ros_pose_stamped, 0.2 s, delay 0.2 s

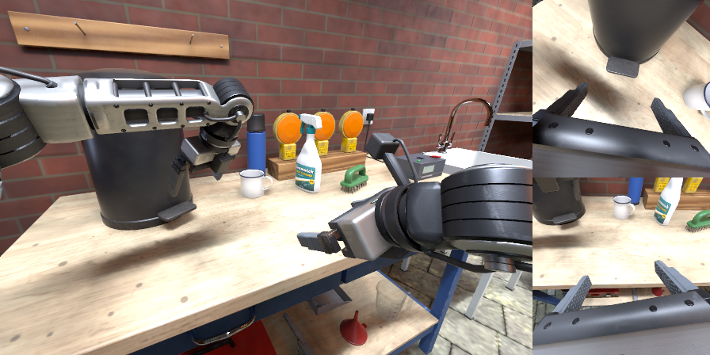R 461 41 133, 63 57 -53, 75 -63 22, 110. L 507 341 147, 15 55 -82, 96 -27 0, 110. Camera 127 33 326, 88 33 -34, 35 -94 0
right_pose: {position: {x: 0.4615, y: 0.0409, z: 0.1327}, orientation: {x: -0.768, y: -0.418, z: -0.473, w: 0.113}}
right_gripper: {position: 0.1100}
left_pose: {position: {x: 0.5075, y: 0.3412, z: 0.1466}, orientation: {x: -0.759, y: -0.577, z: -0.241, w: 0.183}}
left_gripper: {position: 0.1095}

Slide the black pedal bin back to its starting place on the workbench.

right_pose: {position: {x: 0.4615, y: 0.0410, z: 0.1327}, orientation: {x: -0.768, y: -0.418, z: -0.473, w: 0.113}}
left_pose: {position: {x: 0.5061, y: 0.3345, z: 0.1502}, orientation: {x: -0.759, y: -0.577, z: -0.240, w: 0.182}}
